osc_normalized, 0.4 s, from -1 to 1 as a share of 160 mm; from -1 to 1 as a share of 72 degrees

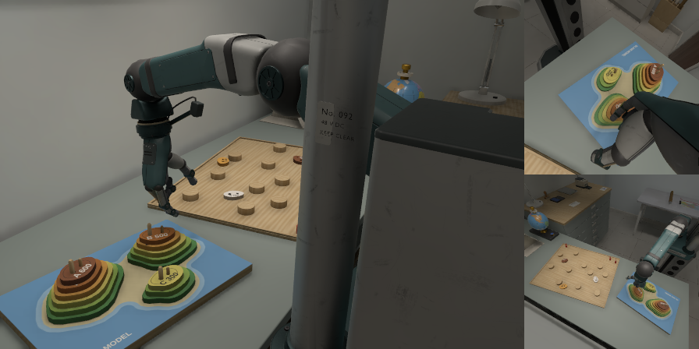R 228 606 128, 58 -13 -81, -82 -8 -57, 40, tips 15 9 124, 15 84 125, 6 43 74. Base. Camera -381 42 541, 78 48 -40, 54 -84 3

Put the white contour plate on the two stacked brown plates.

[0.398, 0.134, -0.001, 0.149, -0.051, -0.448, 0.16, 0.000, 0.000, 0.000, 0.000, 0.000, 0.000, 0.000, 0.000, 0.000, 0.000, 0.000, 0.000]
